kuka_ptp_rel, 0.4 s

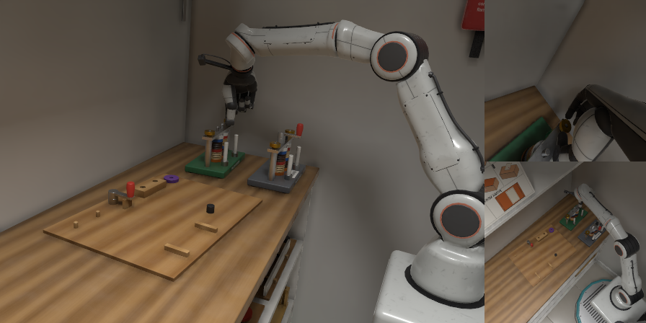R joints 11 28 69 -53 73 41, 743 -224 973, -1 -1 -100, 47 -88 0, 18, tips 24 38 155, 24 94 156, 9 61 103, -14 56 88, -30 56 81. Torso joints 363. Base. Camera 168 930 1276, 39 -87 -31, -90 -43 9

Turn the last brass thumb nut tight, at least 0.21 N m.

PTP_REL {A1 6.54, A2 -4.19, A3 6.01, A4 27.89, A5 -18.35, A6 -38.00}
GRIP(18.0)
SET_ring({ring_x 0.0, ring_y -0.2, ring_z 3.2})
SET_little({little_x 0.8, little_y -1.0, little_z 2.2})
